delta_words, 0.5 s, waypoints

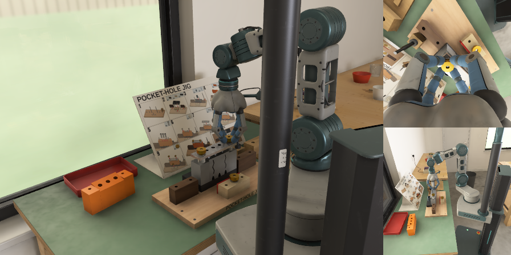R 102 468 1074, 1 100 0, -74 1 -68, 23, tips 0 -20 157, 22 0 157, 0 22 156, -20 0 158. Base. Camera 609, -1 37 93, 100 4 0

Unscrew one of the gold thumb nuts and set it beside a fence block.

R left 4 up 1 near 2 ccw 62 close 15t499509496i488500495m497490496r518500491 B500500500
